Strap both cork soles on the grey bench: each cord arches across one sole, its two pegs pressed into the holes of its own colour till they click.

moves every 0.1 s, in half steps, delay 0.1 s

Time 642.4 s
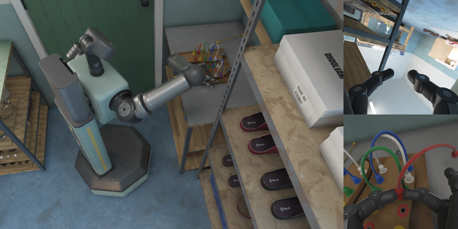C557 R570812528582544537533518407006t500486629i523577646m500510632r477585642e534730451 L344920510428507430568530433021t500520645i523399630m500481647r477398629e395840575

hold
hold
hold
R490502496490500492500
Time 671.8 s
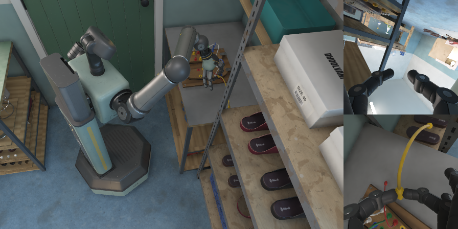C557 R574777490553584484433529431006t500486630i523577645m500510632r477576645e513702432 L345920512428507431568530433021t500520645i523399630m500481647r477398629e397840575

R498504502513468467500
R494510508516460453500e513518422
R487516521516458445500t500514490i500501500m500478483r500501500e526528447
R480522537517462441500m500477483
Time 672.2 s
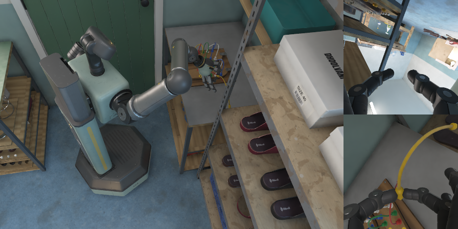C557 R573779492577563510467553422006t500486630i523577645m500510632r477577645e516705418 L345920511428507431568530433021t500520645i523399630m500481647r477398629e396840575

R469528559508466442500t500513491m500479485
R461534576498470448500t500515489m500476481
R460548592485474465500t500513491i500499500m500479485e476494677
R470562593473482485500e475512655
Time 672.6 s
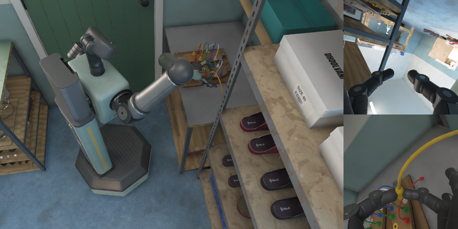C557 R566787509589534530506557418006t500486630i523578645m500510632r477577645e515704444 L345920512428507431568530433021t500520645i523399630m500481647r477398629e397840575

R481574575464488496500e491532624
R490586558460492500500e504546602
R494580542462498498500e490546602
R493564530464504494500e468542601
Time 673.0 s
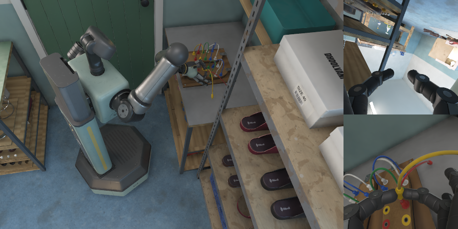C557 R563804522588540525512532406006t500486630i523577645m500510632r477577645e513713469 L345920511428507431568530433021t500520645i523399630m500481647r477398629e397840575

R491542522474508493500t500515489i500501500m500476481e460534588
R491526514486510491500t500513491m500479485e463530568
R494510506494506494500e476518539
Re491506514
